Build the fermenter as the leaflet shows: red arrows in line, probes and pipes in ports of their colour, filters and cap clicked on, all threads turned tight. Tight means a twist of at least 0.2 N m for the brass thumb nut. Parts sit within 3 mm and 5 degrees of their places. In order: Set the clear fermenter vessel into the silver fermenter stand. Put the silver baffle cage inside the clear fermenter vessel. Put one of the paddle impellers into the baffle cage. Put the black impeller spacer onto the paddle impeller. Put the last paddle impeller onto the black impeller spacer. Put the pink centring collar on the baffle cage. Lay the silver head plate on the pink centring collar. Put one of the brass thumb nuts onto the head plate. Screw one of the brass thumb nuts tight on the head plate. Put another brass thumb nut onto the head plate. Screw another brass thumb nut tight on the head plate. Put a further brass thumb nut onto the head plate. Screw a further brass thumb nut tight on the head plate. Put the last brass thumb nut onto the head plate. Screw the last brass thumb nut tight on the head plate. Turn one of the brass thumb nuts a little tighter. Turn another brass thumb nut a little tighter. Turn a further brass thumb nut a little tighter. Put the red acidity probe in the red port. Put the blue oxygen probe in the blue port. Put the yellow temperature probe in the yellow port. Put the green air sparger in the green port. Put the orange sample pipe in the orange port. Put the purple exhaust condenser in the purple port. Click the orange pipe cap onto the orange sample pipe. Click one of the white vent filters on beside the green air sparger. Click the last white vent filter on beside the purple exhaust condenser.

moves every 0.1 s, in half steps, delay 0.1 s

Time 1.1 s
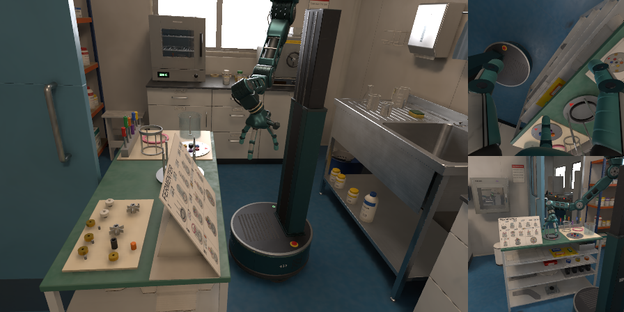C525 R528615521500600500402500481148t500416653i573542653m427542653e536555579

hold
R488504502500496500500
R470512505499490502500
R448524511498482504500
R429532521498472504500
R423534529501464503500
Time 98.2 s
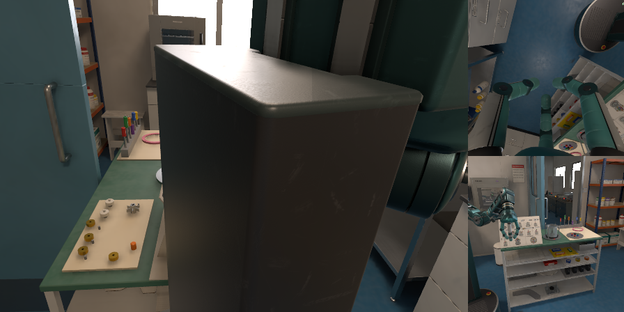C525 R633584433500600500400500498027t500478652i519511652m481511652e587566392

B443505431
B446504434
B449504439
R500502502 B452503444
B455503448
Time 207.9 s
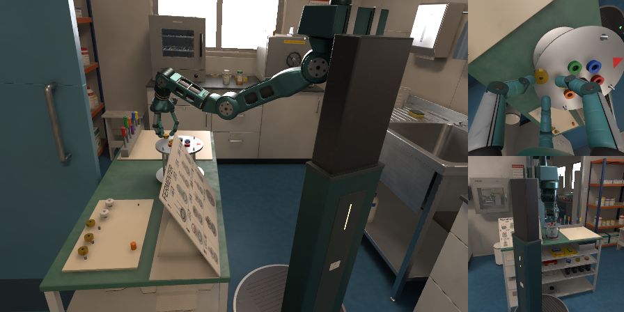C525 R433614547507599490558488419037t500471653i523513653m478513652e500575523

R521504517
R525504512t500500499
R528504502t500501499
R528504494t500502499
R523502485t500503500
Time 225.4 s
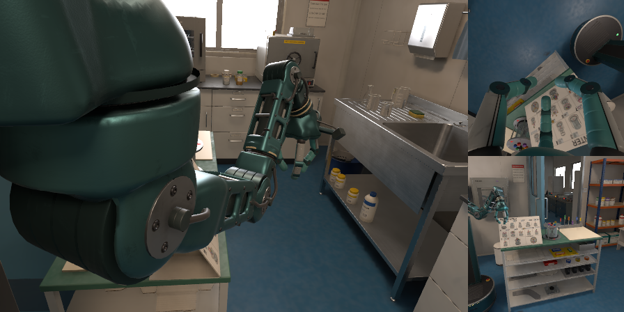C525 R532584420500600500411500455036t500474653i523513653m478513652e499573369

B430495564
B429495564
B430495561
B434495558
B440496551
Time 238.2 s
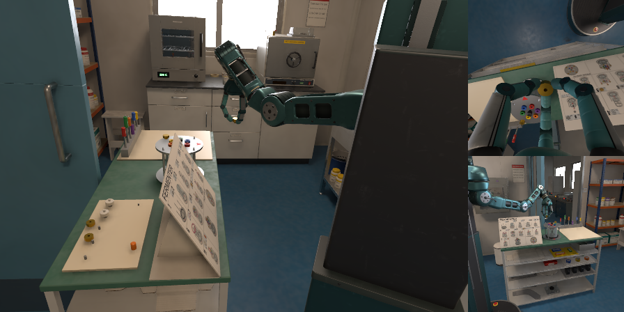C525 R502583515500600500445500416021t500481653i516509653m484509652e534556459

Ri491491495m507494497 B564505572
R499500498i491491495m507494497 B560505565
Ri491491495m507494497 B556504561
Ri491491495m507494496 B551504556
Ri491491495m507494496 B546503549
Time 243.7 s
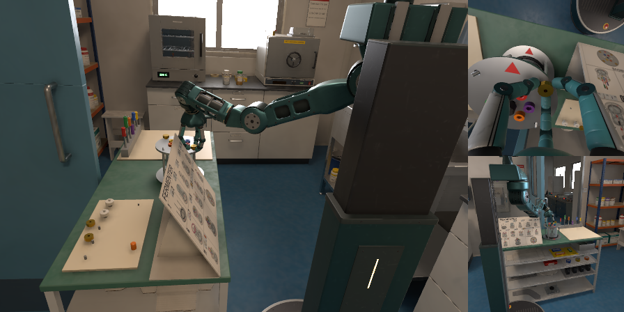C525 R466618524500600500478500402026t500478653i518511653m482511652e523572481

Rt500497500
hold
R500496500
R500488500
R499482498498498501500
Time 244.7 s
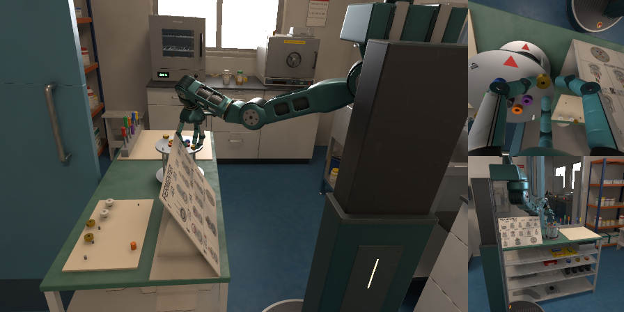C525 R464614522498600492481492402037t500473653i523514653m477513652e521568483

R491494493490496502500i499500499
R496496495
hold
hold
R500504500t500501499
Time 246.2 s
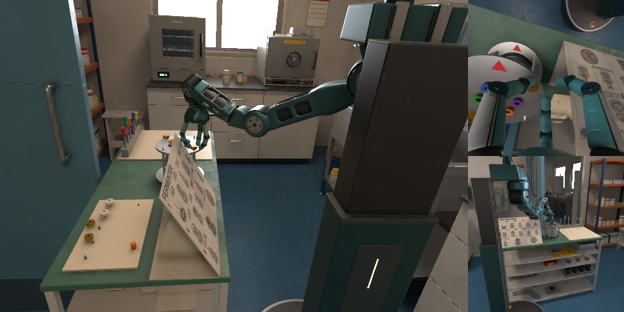C525 R469614518497599489483489402038t500470653i523513652m477513652e525575482

R482508475t500505499
R472508481t500506498
R467506491t500504499
R469504503t500501500
R476500511t500499500
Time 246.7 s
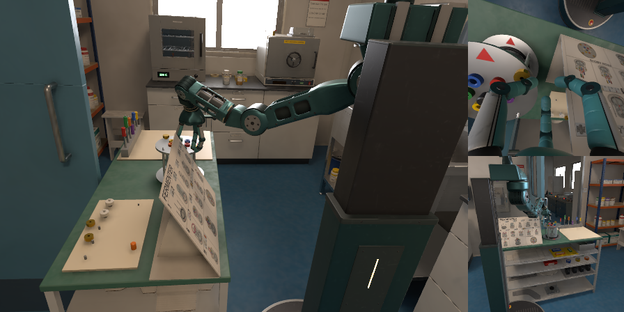C525 R464615513498599488483488402034t500476652i523513652m477513652e522572480

R485498516t500498500
R490498521t500496501
R496500523
R501502525t500495502
R510502526t500494502
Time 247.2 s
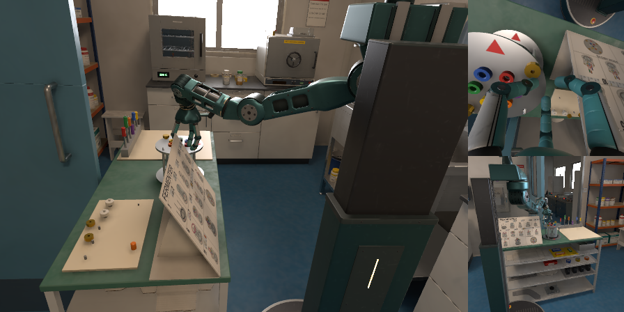C525 R461614518498599488483488402033t500478651i523513652m477513652e519564483

R519502523t500493502
R526502514t500493502
R530502506
R528504496
R526504488
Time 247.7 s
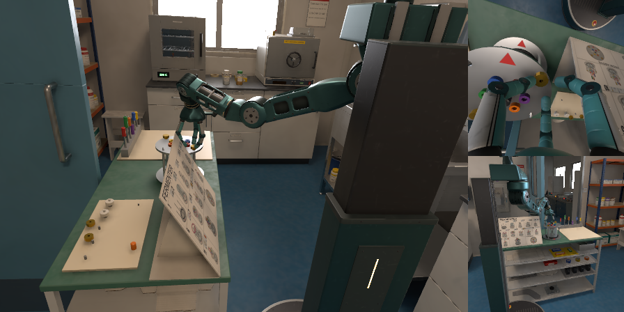C525 R466614522497599488483488402038t500470653i523513652m477513652e523570484

R519502482
R513502478t500502500
R506502475t500504499
R497500474t500505499
R488500474t500507498
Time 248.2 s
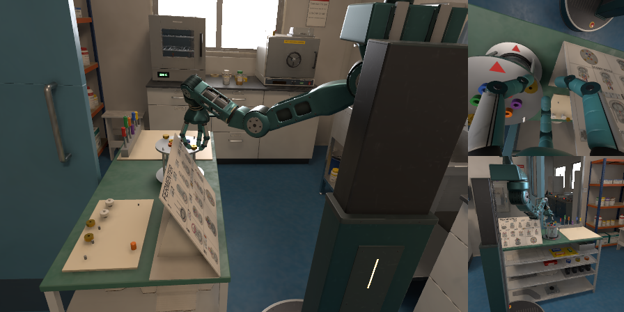C525 R469615518498599488483488402040t500467654i523513652m477513652e525575482

R479500478t500508498
R471500485t500508498
R465500492t500507498
R465498504
R474500512t500499500
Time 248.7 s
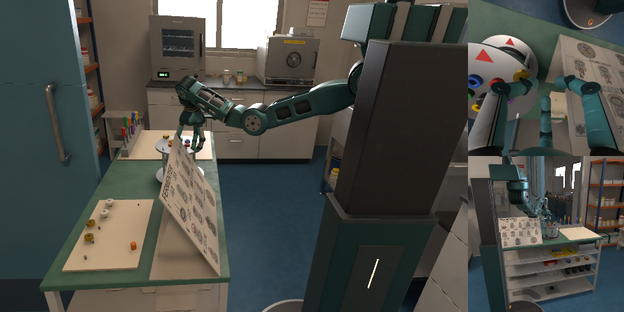C525 R464615513498599488483488402034t500477652i523513652m477513652e522573480

R483498519t500497501
R490498521
R498500522t500496501
R503502525
R510502526t500494502
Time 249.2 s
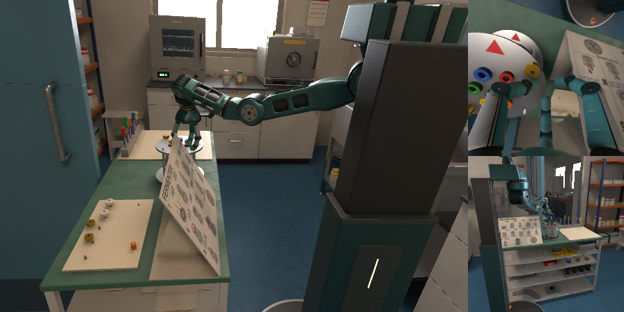C525 R461614517498599488483488402033t500478651i523513652m477513652e520565482

R517502524t500492502
Rt500492503
R515502505t500494502
Rt500495502
Rt500497501
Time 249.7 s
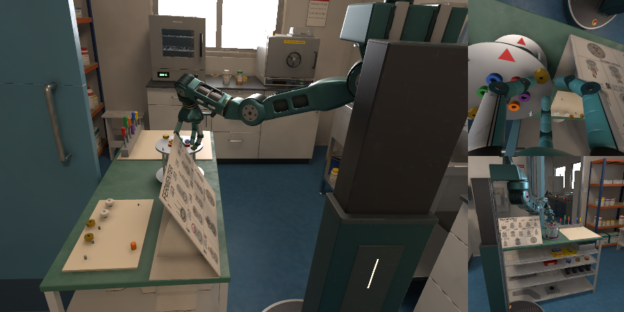C525 R463614521497599488483488402037t500472653i523513652m477513652e521566484

hold
hold
R511504500t500499500
R520504501
R526504497t500500501
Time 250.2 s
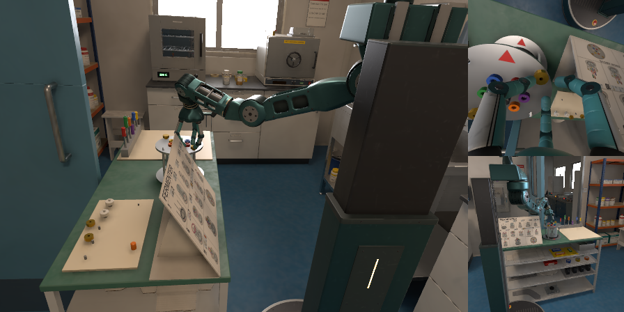C525 R464614522497599488483488402037t500471653i523513652m477513652e522568484

R526504490
R521504482t500502500
R514502476
R505502473t500504498
R498502471t500506498
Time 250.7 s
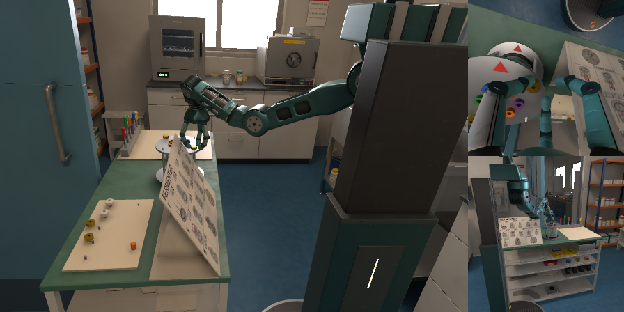C525 R469614519498599488483488402039t500469654i523513652m477513652e525574483

R488502473
R480502475t500507498
R473502484t500506498
R462502490
R463500503t500503499
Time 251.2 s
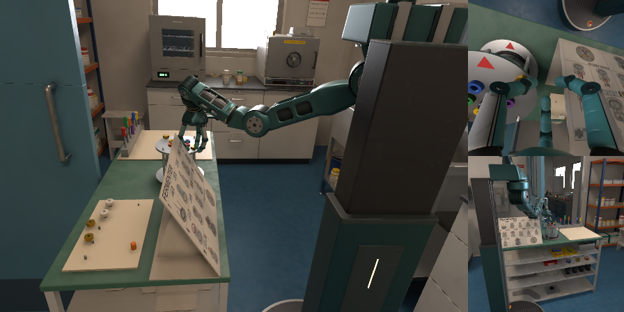C525 R465615514498599488483488402034t500476651i523513652m477513652e523573480

R474500510t500499501
R485498516t500497501
R492496520
R498498524t500497501
R501502525t500496501
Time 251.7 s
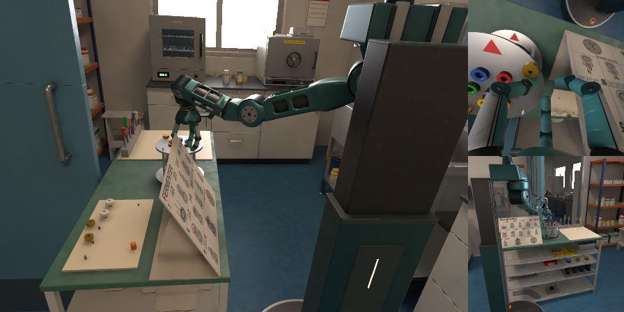C525 R461614517498599488483488402033t500478651i523513652m477513652e520565482

R509504524t500494502
R518502521t500492503
R527504516t500491503
R533504509
R531502497t500495501
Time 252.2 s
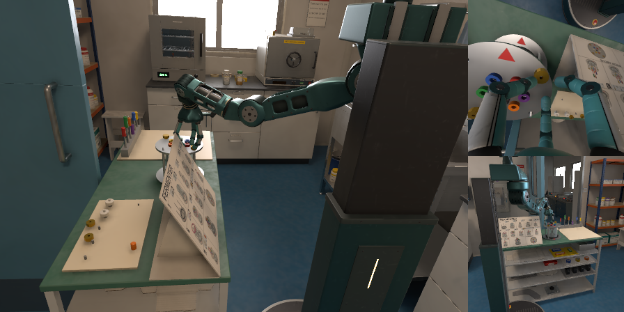C525 R464614522497599488484488402037t500472653i523513652m477513652e522568484

R526504488t500497501
R517502483
R513502478t500502500
R506502475t500504499
R499500473t500505499
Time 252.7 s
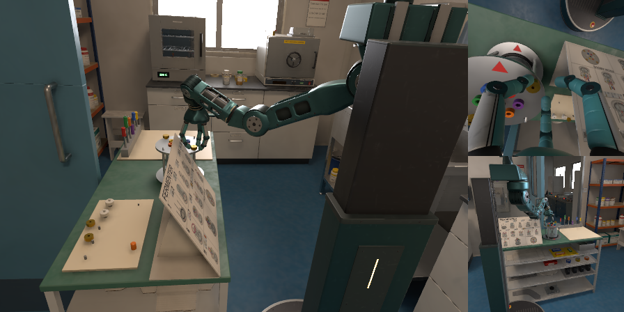C525 R469615519498599488483488402040t500467654i523513652m477513652e525574483

R488500474t500507499
R481502477t500508498
R471502485t500508498
R463502492t500507498
R463498505
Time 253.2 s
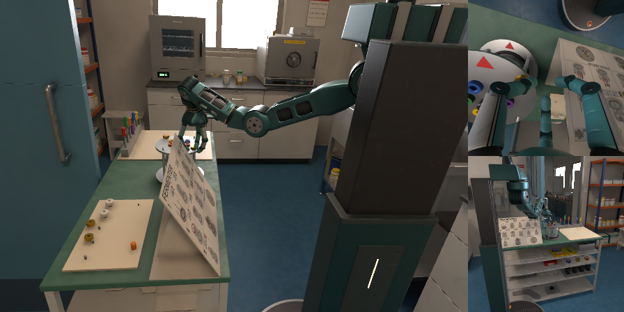C525 R467615513498599488482488402034t500476652i523513652m477513652e524574480

R474500512t500499500
R485498516t500497500
R492498520
R498498522t500496501
R501502525
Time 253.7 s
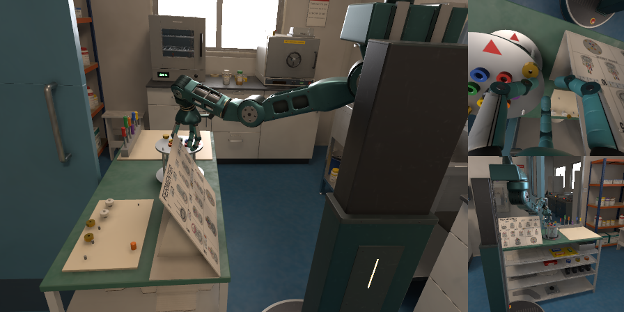C525 R461615517498599488483488402033t500477651i523513652m477513652e520566482

R509502524t500494502
R516504522t500493503
R518504515t500492503
hold
Rt500495502
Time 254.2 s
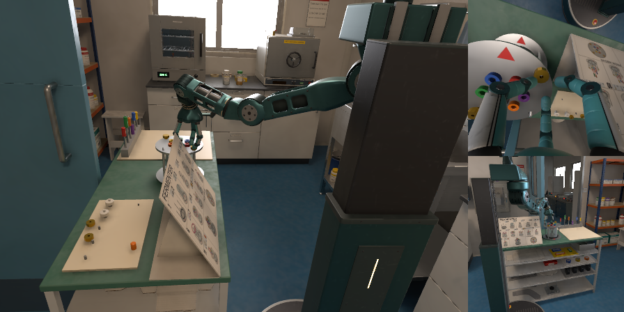C525 R462615521497599488484488402036t500473653i523513652m477513652e521566484

hold
hold
R511504502t500499500
R522504502
R526504497
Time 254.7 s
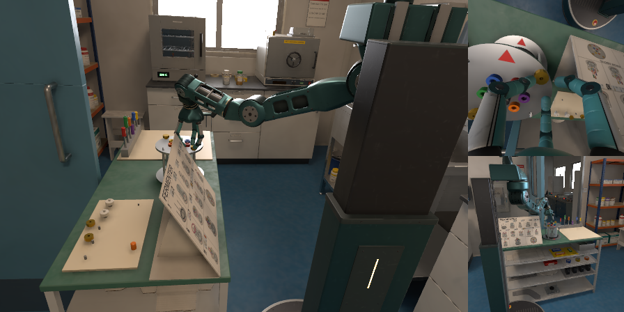C525 R464615522497599488483488402037t500471653i523513652m477513652e521567484

R526504488t500500501
R521504482t500501500
R514502476t500503499
R505500473t500504498
R498500471t500506498
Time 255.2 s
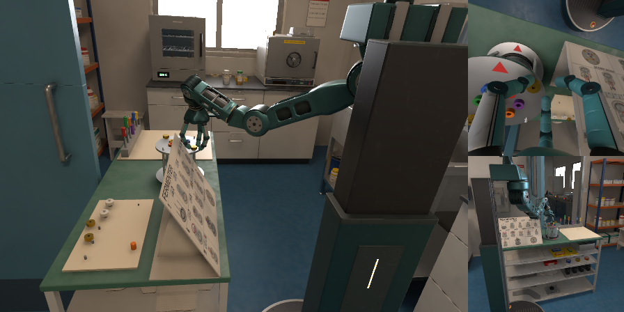C525 R469615518498599488483488402039t500468654i523513652m477513652e525575482

R488502474t500507498
R481502477t500508498
R473502484t500507498
R462500490
R463500503t500503499
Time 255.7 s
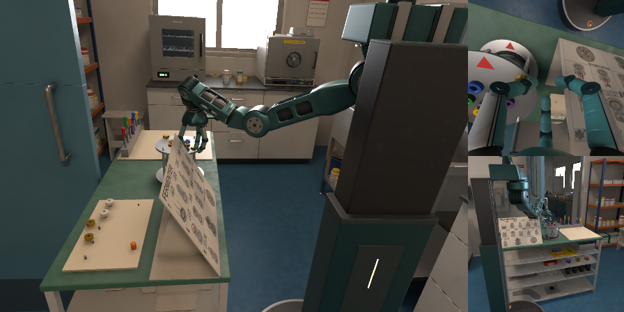C525 R467615514498599488482488402034t500476651i523513652m477513652e524574480

R474500510t500498501
R485498516t500497501
R492496520
R498500522t500497501
R503502525
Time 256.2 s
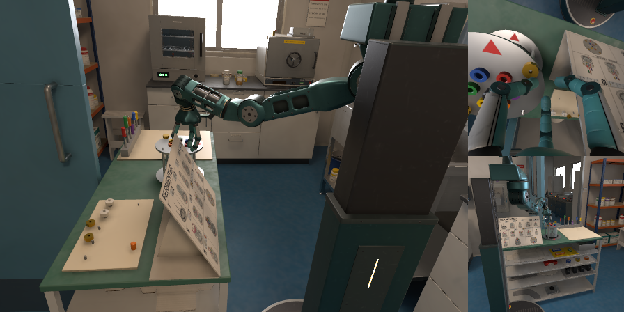C525 R461615517498599488483488402033t500477651i523513652m477513652e520566482

R509502524t500494502
R517504524t500492503
R528504518t500491503
R533504509
R531502497t500495501
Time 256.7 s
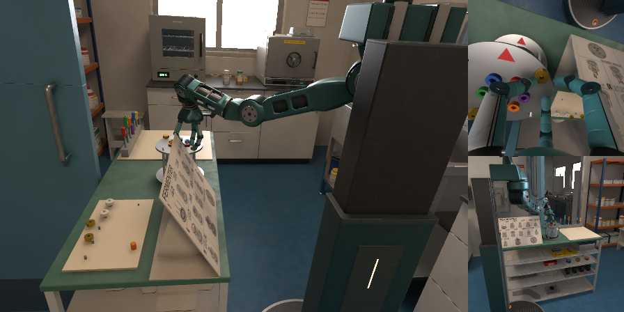C525 R464615522497599488484488402037t500472653i523513652m477513652e522568484

R526504488
R519504482
R513502478t500501500
R506502475t500504500
R499500473t500505499
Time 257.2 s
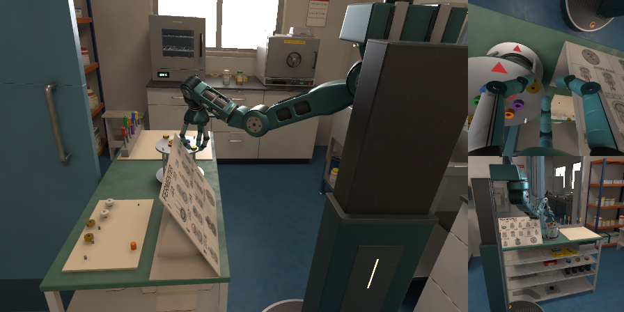C525 R469615519498599488483488402040t500467654i523513652m477513652e525575483

R488500474t500507499
R479500478t500509498
R471500485t500509498
R463500492t500507498
R463498505
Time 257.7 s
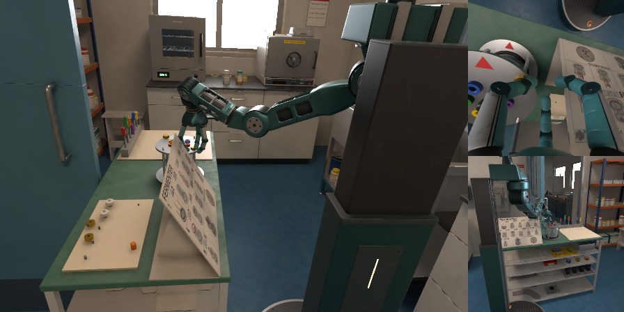C525 R467616513498599488482488402034t500476652i523513652m477513652e524574480

R474500512t500499500
R485498516t500497500
R490496521
R496496525t500495501
R503502525
